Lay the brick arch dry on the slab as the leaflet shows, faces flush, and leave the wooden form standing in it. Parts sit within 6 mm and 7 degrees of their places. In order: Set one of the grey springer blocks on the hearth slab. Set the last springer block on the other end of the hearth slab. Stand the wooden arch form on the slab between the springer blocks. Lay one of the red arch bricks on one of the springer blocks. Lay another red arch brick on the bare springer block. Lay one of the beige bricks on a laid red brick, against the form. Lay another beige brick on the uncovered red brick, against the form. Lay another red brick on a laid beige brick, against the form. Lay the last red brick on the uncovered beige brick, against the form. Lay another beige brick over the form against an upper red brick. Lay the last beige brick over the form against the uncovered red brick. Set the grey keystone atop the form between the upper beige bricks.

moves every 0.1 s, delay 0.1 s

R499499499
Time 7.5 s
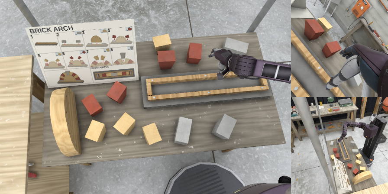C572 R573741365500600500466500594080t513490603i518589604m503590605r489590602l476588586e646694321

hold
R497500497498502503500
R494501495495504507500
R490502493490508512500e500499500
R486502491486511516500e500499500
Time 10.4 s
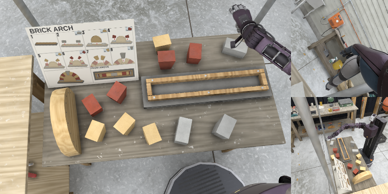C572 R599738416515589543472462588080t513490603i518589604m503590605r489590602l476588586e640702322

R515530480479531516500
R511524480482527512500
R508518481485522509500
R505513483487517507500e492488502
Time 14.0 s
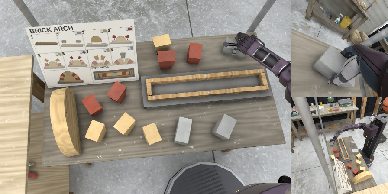C572 R606769403500600500533500595061t513499604i518574605m504572605r490572602l477570591e632707323

Ri500495500m500501500r500495500
Rt500501500i500499500m500499500r499500500l500501500
Rt500512501i500495500m500497500r500499500
Rt501529499i500487499m500492499r500497500
Rt503542492i499478496m500488497r501494499l500499500
Rt503541489i499477495m500487497r500493499
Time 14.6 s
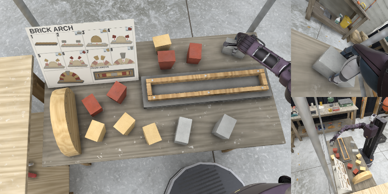C572 R606769403500600500533500595051t513506605i518569605m504570606r489570602l477572592e632706323

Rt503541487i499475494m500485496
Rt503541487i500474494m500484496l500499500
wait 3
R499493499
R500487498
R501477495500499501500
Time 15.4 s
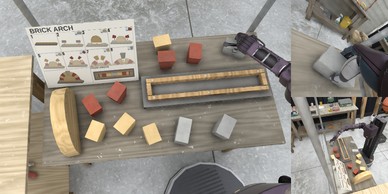C572 R606769403500600500532500595049t513508605i518569605m503569605r489569602l477570592e632706323

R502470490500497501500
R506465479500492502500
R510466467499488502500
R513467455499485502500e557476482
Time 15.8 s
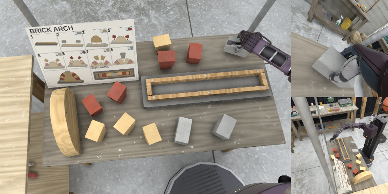C572 R607760399499600500528501596048t514507605i518569605m503569605r489569602l477570592e641700322

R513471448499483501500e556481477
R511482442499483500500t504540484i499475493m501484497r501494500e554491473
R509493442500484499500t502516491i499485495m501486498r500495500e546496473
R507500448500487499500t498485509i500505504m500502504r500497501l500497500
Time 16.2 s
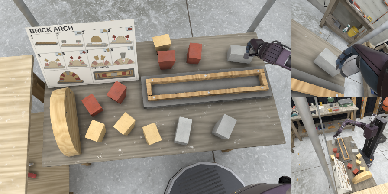C572 R612748380497600500507501600000t514542596i517548601m503553602r490563601l477570592e664693313

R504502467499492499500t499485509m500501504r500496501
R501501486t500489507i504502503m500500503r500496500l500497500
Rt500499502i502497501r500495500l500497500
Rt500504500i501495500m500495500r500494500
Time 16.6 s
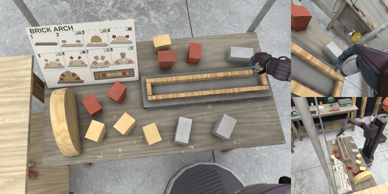C572 R614748366499600500495500600008t513530604i517552605m504551605r490558602l477567592e673693307

R499499499500500500500t500502500m500499500r500495500l500492500
R499495504501501500500t500484500i500514500m500513500r500509500l500500499
R497490512501502500500t500471500i499522500m500526500r500518500l500512499
R495490526501505499500t500465500i500533500m500530501r500527501l499521497
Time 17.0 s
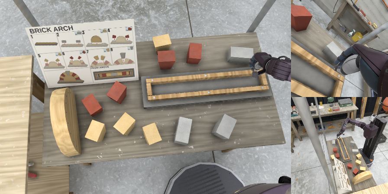C572 R614748367499600500495500600007t513530605i518550606m504550606r490554602l477561592e673693307

R492494539501507499500m500521500r500518500l500516497
R492504547501508499500t500487499i500514499m500514499r500514499
R494514549500508499500l500504498
R497520539500506499500l500502499e467510517
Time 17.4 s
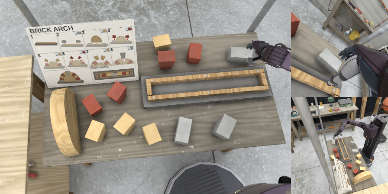C572 R612746381499600501503499600072t513496605i518582606m504580606r490580603l477582589e663692313

R499521526500504500500e476508511
R500514513e487507506
R500506504
hold
